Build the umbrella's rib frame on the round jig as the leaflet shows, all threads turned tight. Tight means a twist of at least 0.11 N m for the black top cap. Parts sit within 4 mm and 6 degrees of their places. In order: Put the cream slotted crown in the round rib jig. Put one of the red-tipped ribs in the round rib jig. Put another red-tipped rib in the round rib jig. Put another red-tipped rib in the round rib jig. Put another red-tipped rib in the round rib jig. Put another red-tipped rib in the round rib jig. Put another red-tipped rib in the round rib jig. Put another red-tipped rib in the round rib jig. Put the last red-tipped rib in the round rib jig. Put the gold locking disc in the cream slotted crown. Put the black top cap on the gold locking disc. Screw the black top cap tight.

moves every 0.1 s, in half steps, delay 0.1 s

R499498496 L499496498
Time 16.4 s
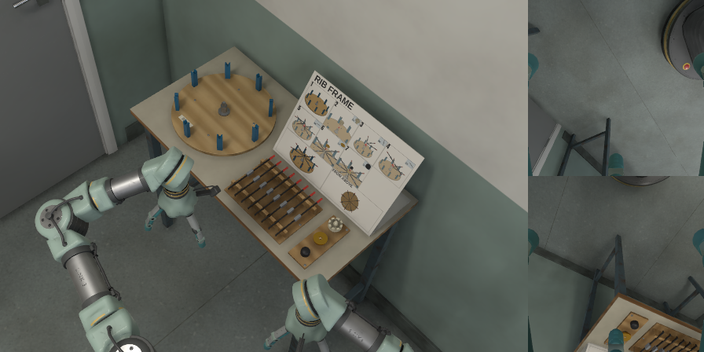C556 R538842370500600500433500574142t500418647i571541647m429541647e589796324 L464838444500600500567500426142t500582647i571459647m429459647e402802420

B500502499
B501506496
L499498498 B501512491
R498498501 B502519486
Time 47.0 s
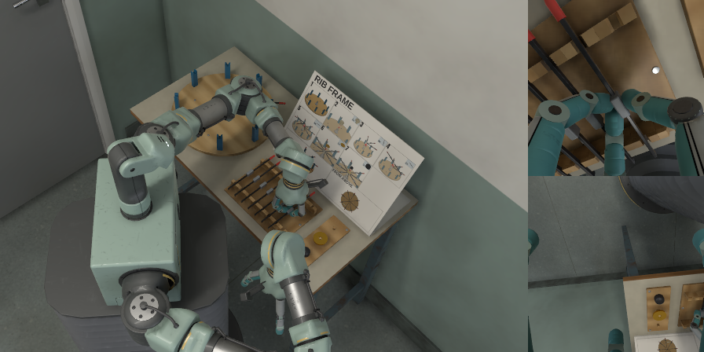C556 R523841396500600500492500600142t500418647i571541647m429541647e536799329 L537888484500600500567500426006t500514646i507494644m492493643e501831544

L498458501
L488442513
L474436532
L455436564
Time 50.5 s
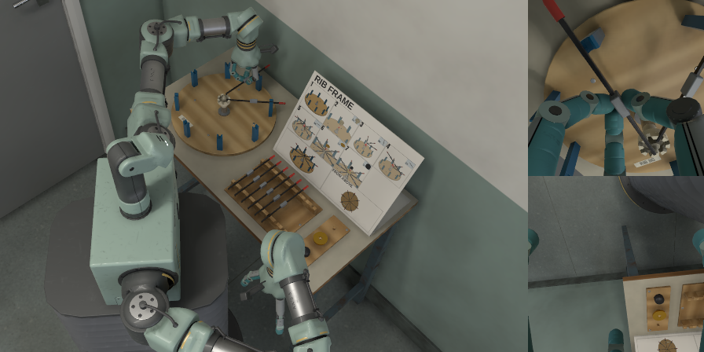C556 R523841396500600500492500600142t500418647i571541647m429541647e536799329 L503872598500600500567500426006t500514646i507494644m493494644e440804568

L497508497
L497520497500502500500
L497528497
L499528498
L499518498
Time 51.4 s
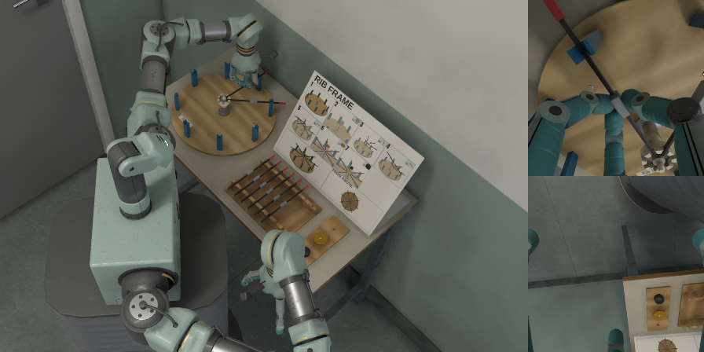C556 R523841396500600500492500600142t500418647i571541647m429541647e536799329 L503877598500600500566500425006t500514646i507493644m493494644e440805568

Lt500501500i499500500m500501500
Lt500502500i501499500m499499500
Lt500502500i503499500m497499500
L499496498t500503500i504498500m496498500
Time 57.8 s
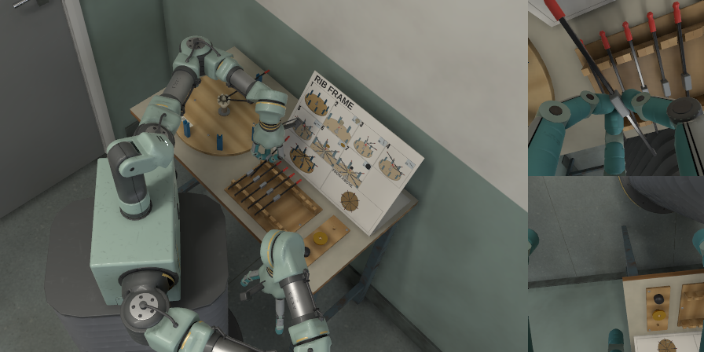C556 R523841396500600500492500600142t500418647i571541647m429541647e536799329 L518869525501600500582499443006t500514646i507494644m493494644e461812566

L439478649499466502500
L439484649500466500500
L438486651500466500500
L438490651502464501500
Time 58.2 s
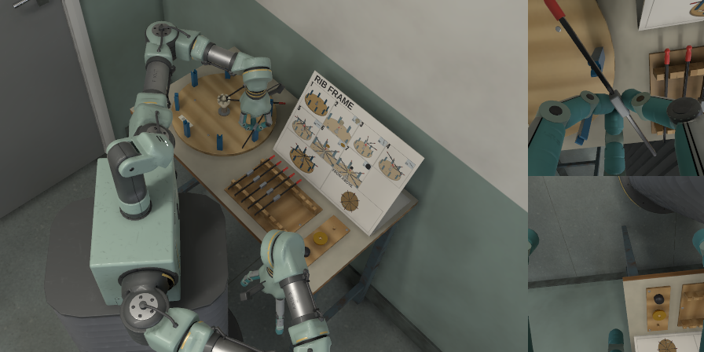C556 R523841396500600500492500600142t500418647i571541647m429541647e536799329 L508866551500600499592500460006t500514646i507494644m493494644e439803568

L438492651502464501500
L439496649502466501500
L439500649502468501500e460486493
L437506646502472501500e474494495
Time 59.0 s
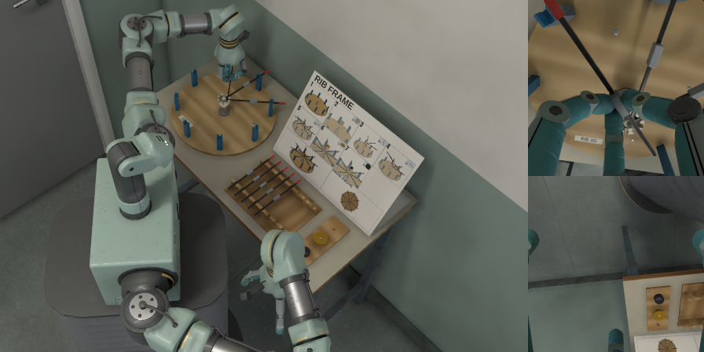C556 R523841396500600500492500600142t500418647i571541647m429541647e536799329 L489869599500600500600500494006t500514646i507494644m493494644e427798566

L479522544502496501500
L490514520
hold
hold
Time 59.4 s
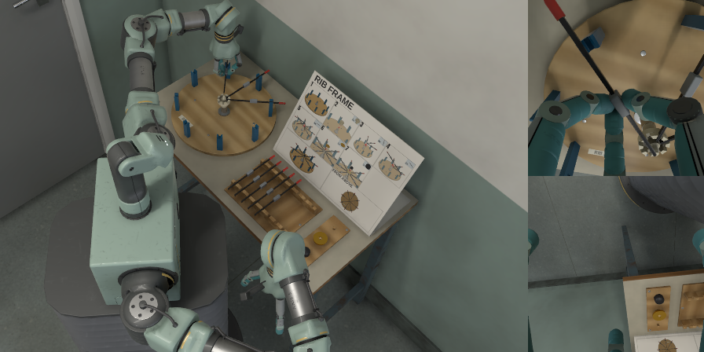C556 R523841396500600500492500600142t500418647i571541647m429541647e536799329 L486872605500600500600500495006t500514646i507494644m493494644e428799566

hold
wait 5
L499508496
L499520496500502500500
L499528496
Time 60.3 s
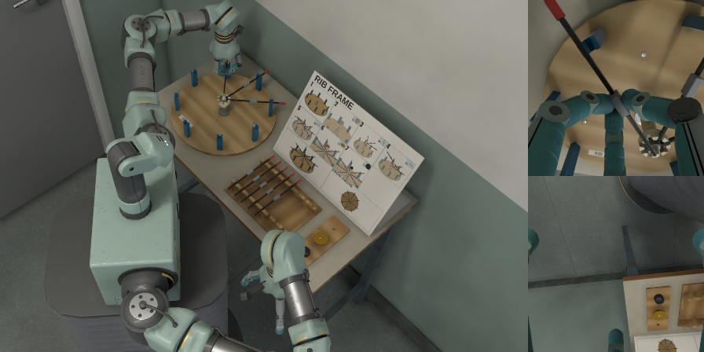C556 R523841396500600500492500600142t500418647i571541647m429541647e536799329 L486873605500600500600500495006t500514646i507494644m493494644e429799566

L499526496
L497516497
hold
hold
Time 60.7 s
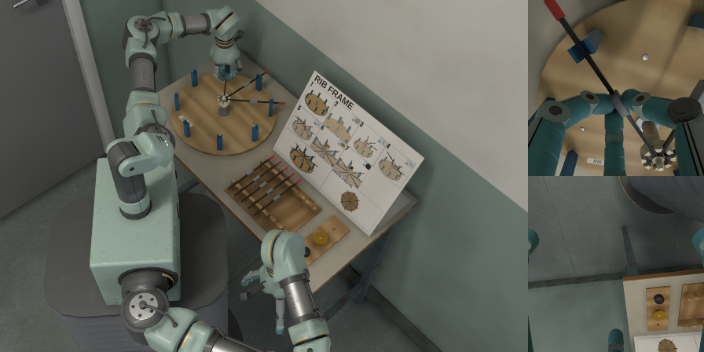C556 R523841396500600500492500600142t500418647i571541647m429541647e536799329 L486877605500600500600500494006t500514646i507494644m493494644e429800567

hold
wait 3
Lt500494497i498504498m503504498
L499496498t500502499i506499501m494499500
Lt500512500i515493502m485493502
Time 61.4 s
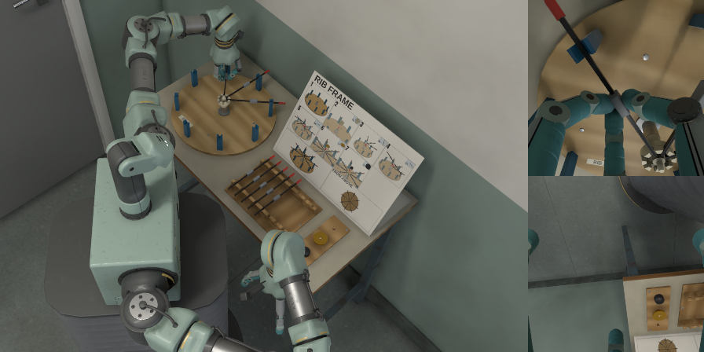C556 R523841396500600500492500600142t500418647i571541647m429541647e536799329 L486877605500600500600500494006t500515646i507494644m493494644e429800567

Lt500514501i518492503m482492503
Lt500512501i514493502m486493502
L499492498
L499478498t500502500
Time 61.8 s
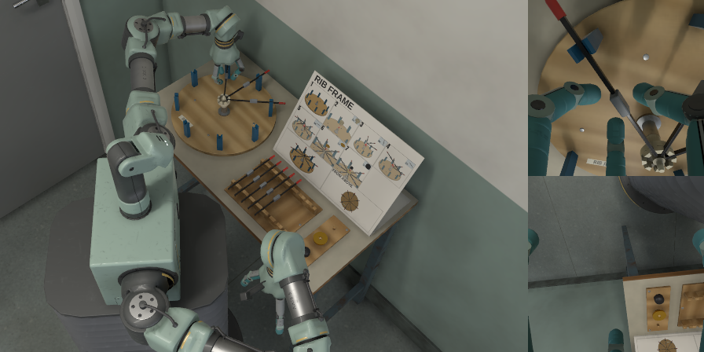C556 R523841396500600500492500600142t500418647i571541647m429541647e536799329 L486877605500600500600500494040t500529647i524486646m476486646e429800567

L499464496
L504454485
L510454463500504500500
L524458430500510500500
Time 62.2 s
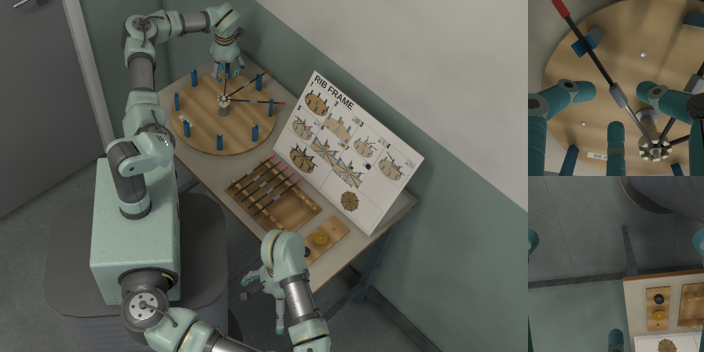C556 R523841396500600500492500600142t500418647i571541647m429541647e536799329 L487872604500600500600500494043t500530647i526485647m474485646e428798566

L536464398500516500500
L545472371500522500500e500500500
L550478356500526500500e510510503
L553484351498530499500
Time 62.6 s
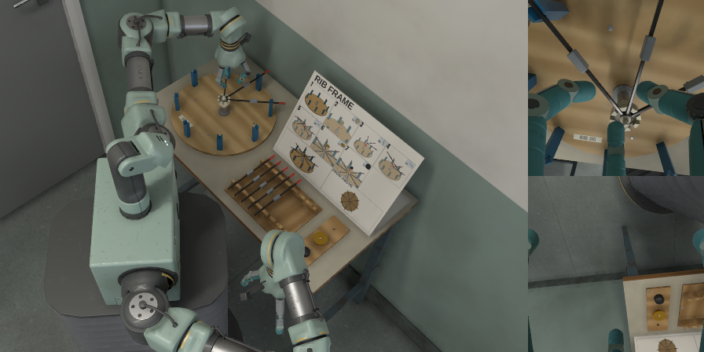C556 R523841396500600500492500600142t500418647i571541647m429541647e536799329 L493866587500600501599500485043t500530647i526485647m474485646e426797566

L554490349498532499500
L552496348498534499500
L552500346500534500500
L552502348500534500500
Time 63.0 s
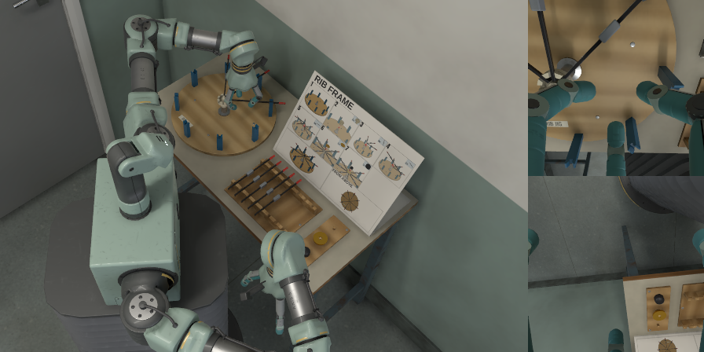C556 R523841396500600500492500600142t500418647i571541647m429541647e536799329 L503865561500600500594500466043t500530647i526485647m474485646e434801567

L554506349500536500500
L554510349498536499500
L554514349498536499500
L554518349498534499500e639556480
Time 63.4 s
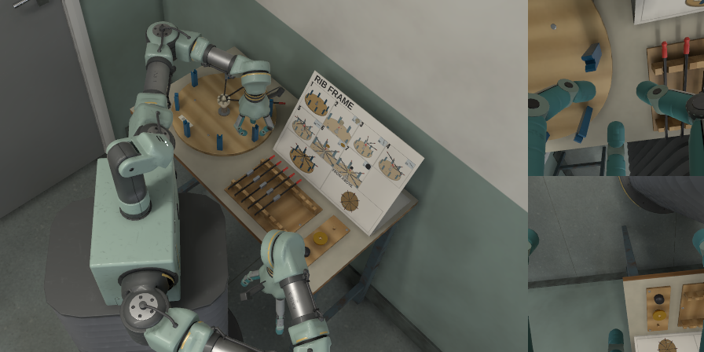C556 R523841396500600500492500600142t500418647i571541647m429541647e536799329 L512867536500600500585500447043t500530647i526485647m474485646e452809568

L553522351500532500500e649556466
L550530354500530500500
L548538362500526500500
L540544382500522500500
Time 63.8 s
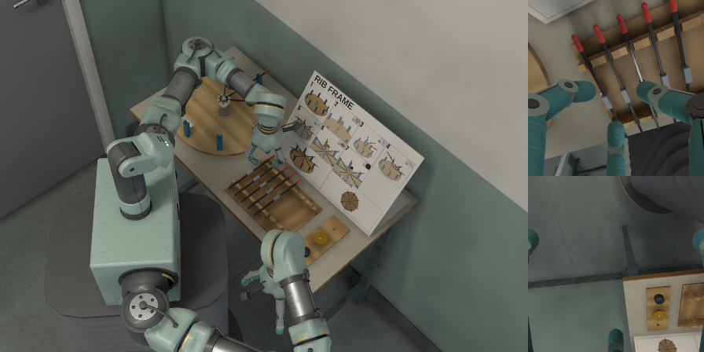C556 R523841396500600500492500600142t500418647i571541647m429541647e536799329 L521872511500600500574500432043t500530647i526485647m474485646e477819561

L531546407500516500500
L518542438
L510536463498504499500
L502522484
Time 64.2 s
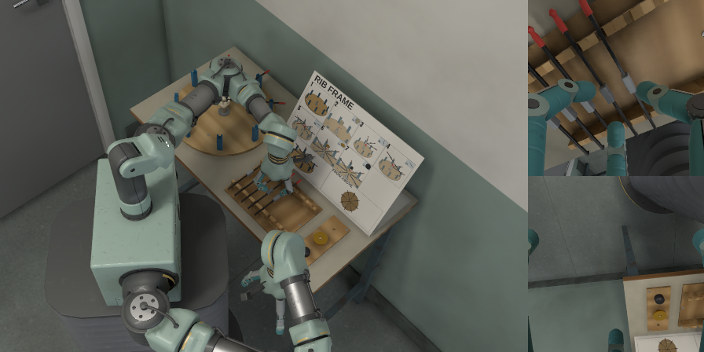C556 R523841396500600500492500600142t500418647i571541647m429541647e536799329 L527880496499600501567501426043t500530647i526485647m474485646e489826554

hold
hold
hold
hold
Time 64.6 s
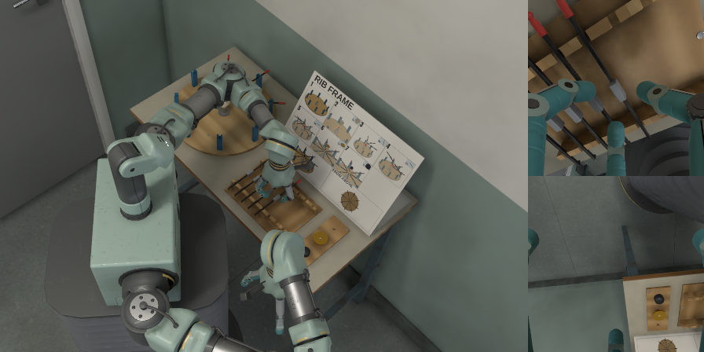C556 R523841396500600500492500600142t500418647i571541647m429541647e536799329 L527882495500600500567500426043t500530647i526485647m474485646e489827553

hold
hold
L498498499
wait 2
L498514501t500491500i493504500m507504500
L498530501t500488500i490506500m510506500
L498536501t500488500i490506500m510506500
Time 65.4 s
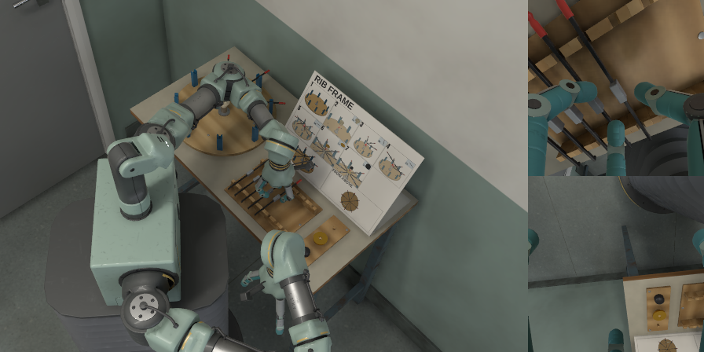C556 R523841396500600500492500600142t500418647i571541647m429541647e536799329 L527884495500600500567500426031t500523647i521488647m479488647e488828553

L498528499501500498500t500495500i492504500m507504500
Lt500496498i495503498m505503498
L499504498t500496500i497502500m503501500
Lt500498499i498501499m502501499
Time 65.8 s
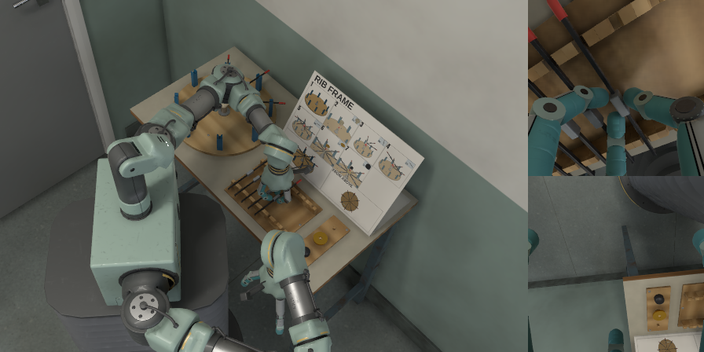C556 R523841396500600500492500600142t500418647i571541647m429541647e536799329 L527888495500600500567500426015t500516646i513492646m486492646e488830553

Lt500496499i494503498m505503498
Lt500493496i490506494m509506495
hold
L498498499t500492497i493505496m507505496
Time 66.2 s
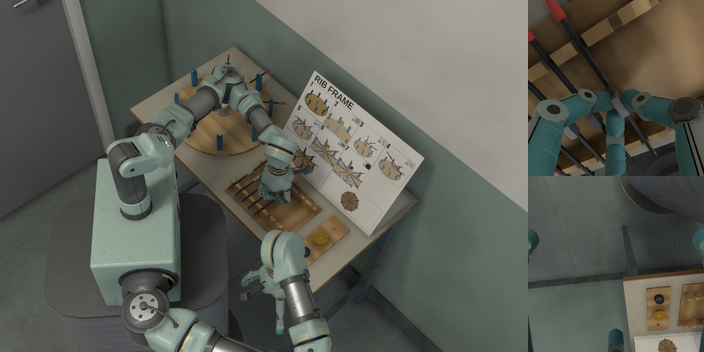C556 R523841396500600500492500600142t500418647i571541647m429541647e536799329 L527888495500600500567500426007t500514646i507494643m492494644e488830553

L498494499t500492497i496505498
L498478499m504505498
L498460501m504505497
L490442514500496500500
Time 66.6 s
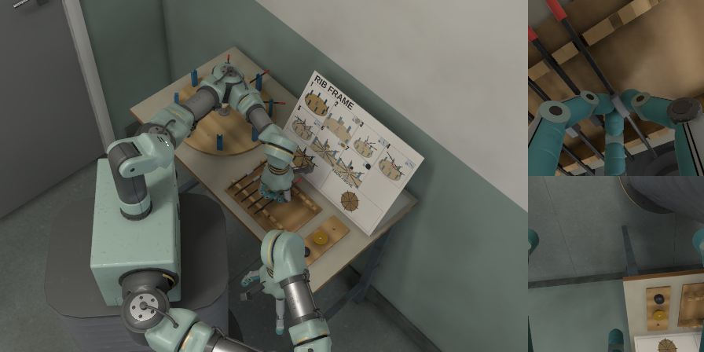C556 R523841396500600500492500600142t500418647i571541647m429541647e536799329 L527886495500600500567500426006t500514646i507494644m492494644e488829554

L480434532500490500500
L460434566500478500500
L444438594500466500500
L431446618500454500500
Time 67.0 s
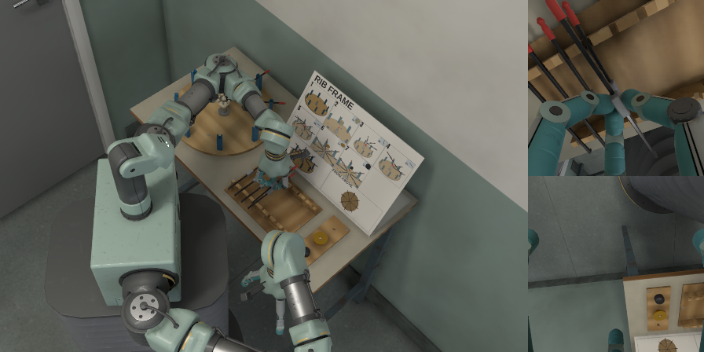C556 R523841396500600500492500600142t500418647i571541647m429541647e536799329 L522875504500600500574500433006t500514646i507494644m493494644e479821560

L426454628500444500500
L423464632500438500500
L422470634500436500500
L422474634501434502500
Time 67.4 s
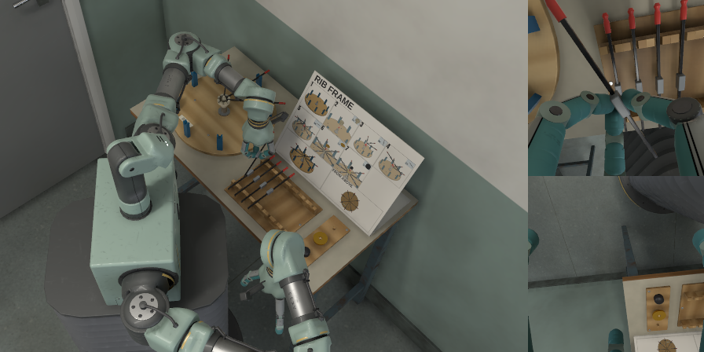C556 R523841396500600500492500600142t500418647i571541647m429541647e536799329 L509869527501600499593499462006t500514646i507494644m493494644e452810568

L422478634501432502500
L422482634502430501500
L420486635502428501500
L420488635502430501500e398454477
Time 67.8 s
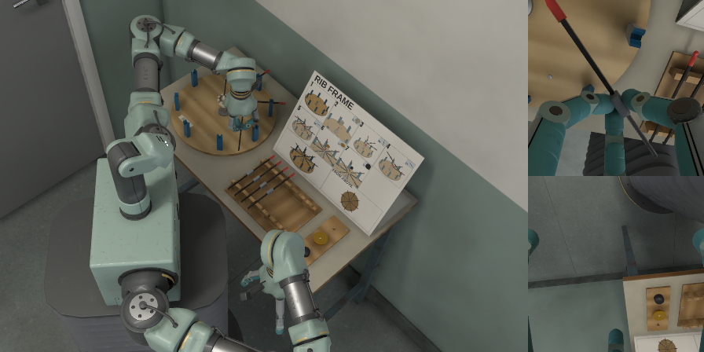C556 R523841396500600500492500600142t500418647i571541647m429541647e536799329 L496866550500600500600500503006t500514646i507494644m493494644e428796566

L422492636500432500500e417466476
L422496636501434498500e429478478
L422502636500436500500
L423506632502442501500
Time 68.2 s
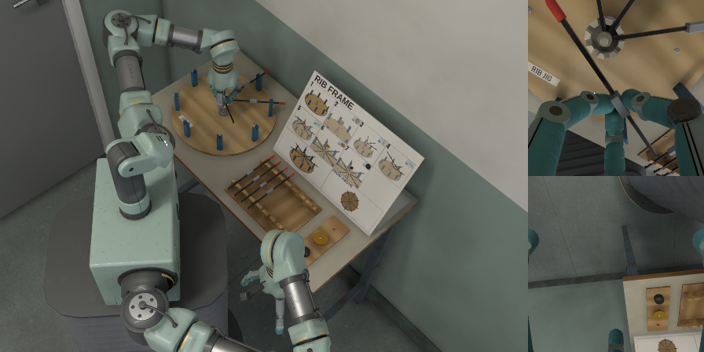C556 R523841396500600500492500600142t500418647i571541647m429541647e536799329 L483865573500600499591500541006t500514646i507494644m493494644e415791562

L427512625502448501500
L436516608502458501500
L445520590502468501500
L461522562
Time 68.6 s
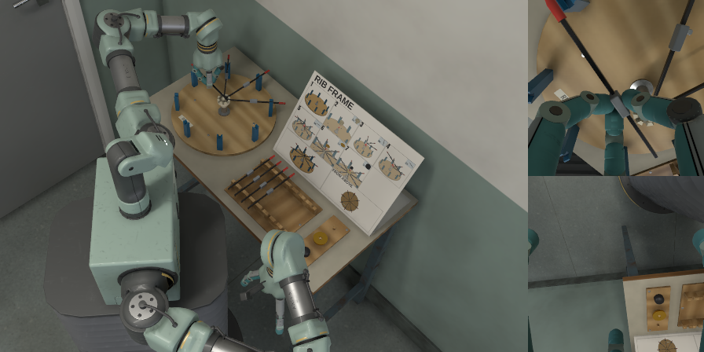C556 R523841396500600500492500600142t500418647i571541647m429541647e536799329 L472869593500600499576500564006t500514646i507494644m493494644e412790561

L474520538502492501500
L487514517
hold
hold
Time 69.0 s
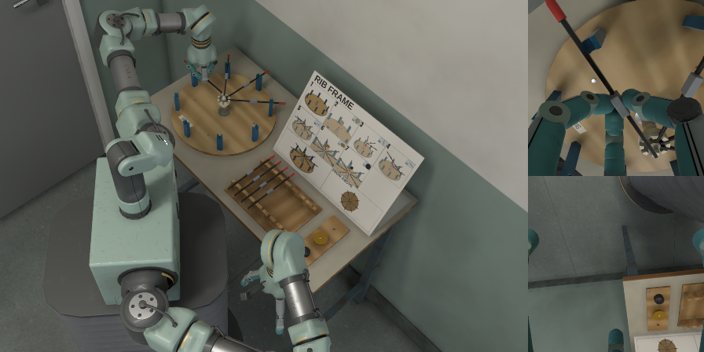C556 R523841396500600500492500600142t500418647i571541647m429541647e536799329 L469872599500600500574500567006t500514646i507494644m493494644e412791561

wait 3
L501496498
L501496496
hold
hold
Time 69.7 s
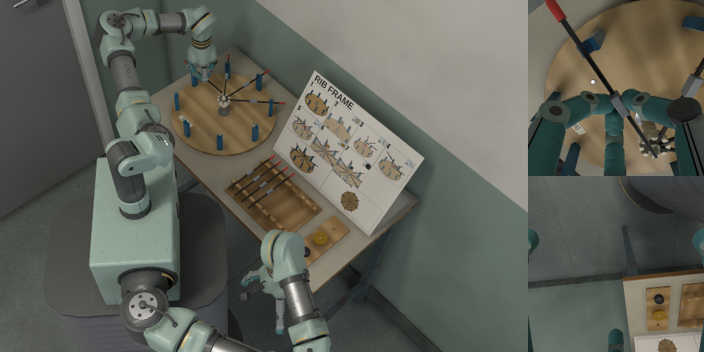C556 R523841396500600500492500600142t500418647i571541647m429541647e536799329 L469872598500600500574500567006t500514646i507494644m493494644e413791561

hold
hold
L497508497e503514503
L497520497501502498500
L499528498
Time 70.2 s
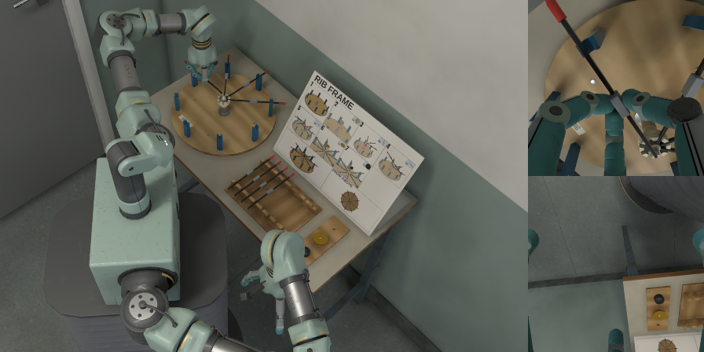C556 R523841396500600500492500600142t500418647i571541647m429541647e536799329 L469873598500600500574500567006t500514646i507494644m493494644e412793561

L499526498
L499516498
hold
hold
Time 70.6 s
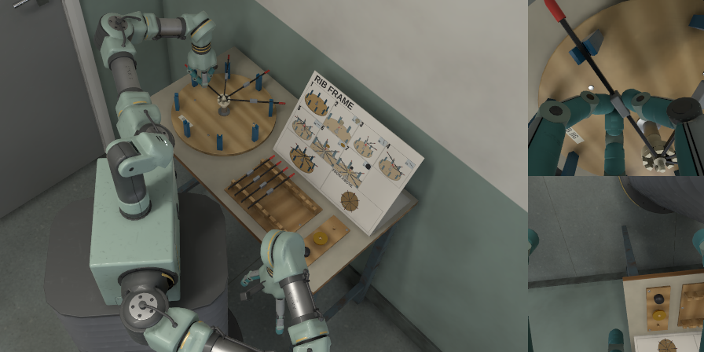C556 R523841396500600500492500600142t500418647i571541647m429541647e536799329 L469877598500600500575500566006t500514646i507494644m493494644e413794562

hold
Lt500496499i498502499m502502499
L499496498t500499500i499500500m501500500
Lt500501500i501499500m499499500
Lt500503499i503499500m497499500
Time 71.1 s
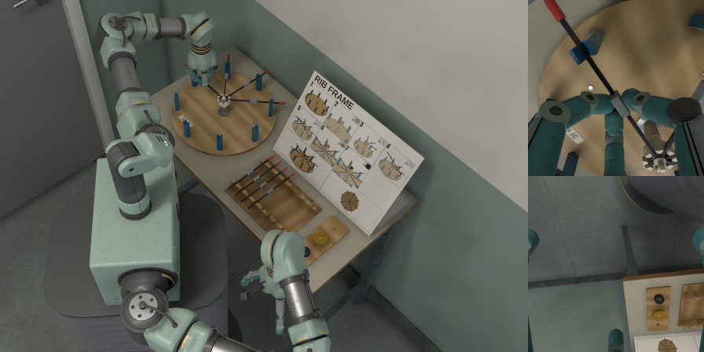C556 R523841396500600500492500600142t500418647i571541647m429541647e536799329 L469877598500600500575499566007t500515647i507493644m493493644e413794562

Lt500504499i504498500m496498500
L498494499t500508500i510496501m491496501
L498480499t500512500i514493502m487494502
L499464498i513494502m488495502
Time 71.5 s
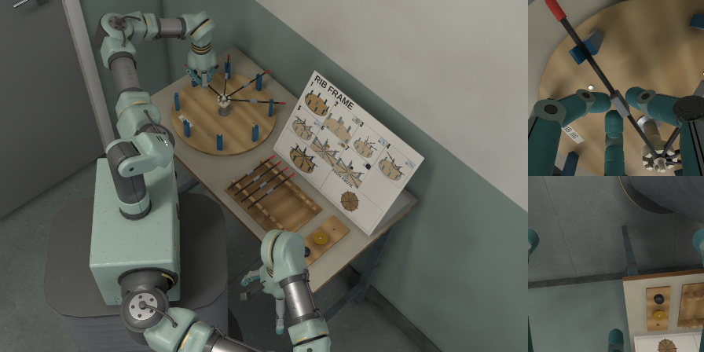C556 R523841396500600500492500600142t500418647i571541647m429541647e536799329 L469877598500600500575500566021t500522646i513490644m486490644e413794562

L504456485500502500500t500505500m491496501
L513454468500506500500i505499501m495498501
L530460440500516500500
L546464413500528500500
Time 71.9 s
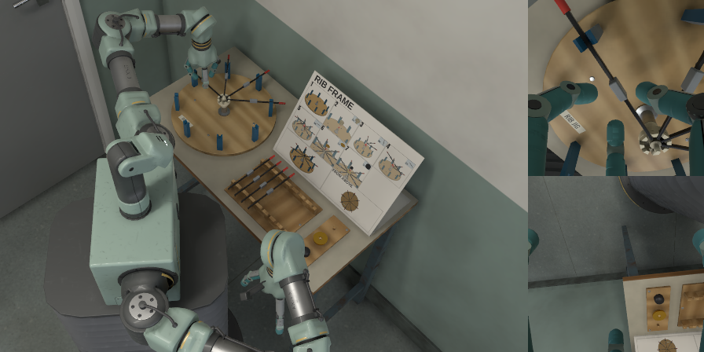C556 R523841396500600500492500600142t500418647i571541647m429541647e536799329 L470870595500600500576500565041t500529646i524486646m476486646e411791561

L560472386500542500500e513496504
L568478372500552500500m499500500e526504510
L570484364500560500500e539512515
L570488364500566500500e550520521
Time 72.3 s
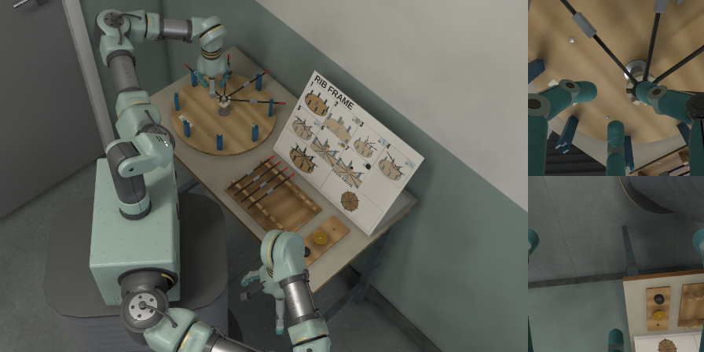C556 R523841396500600500492500600142t500418647i571541647m429541647e536799329 L481866577500600500590500544042t500529646i525486647m475486646e414791562

L570494364500568500500
L571498362498570499500
L571504362498572499500
L571506362498574499500
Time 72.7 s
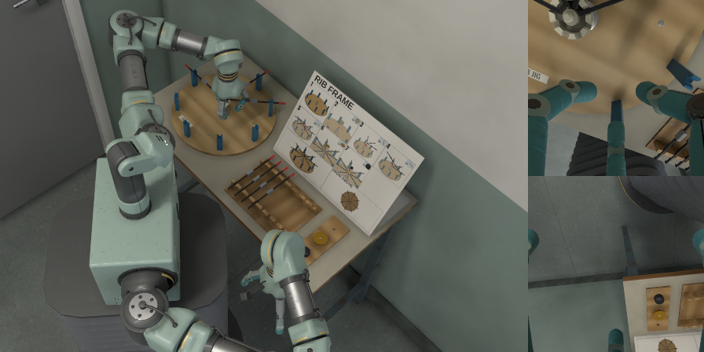C556 R523841396500600500492500600142t500418647i571541647m429541647e536799329 L493865554500600501600500505042t500529646i525486647m474485646e427796566

L570512364500572500500
L570514364500570500500
L570520364500568500500
L570524366500566500500
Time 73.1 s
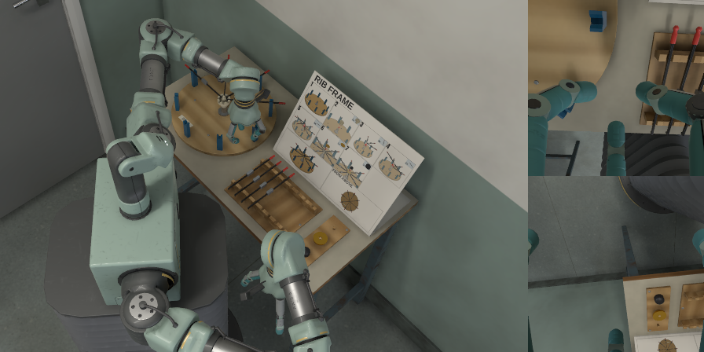C556 R523841396500600500492500600142t500418647i571541647m429541647e536799329 L506868531500600500593500463042t500529646i525486647m474485646e449809568

L569532370500560500500
L562538376500552500500
L553542396498542499500
L540544418498532499500
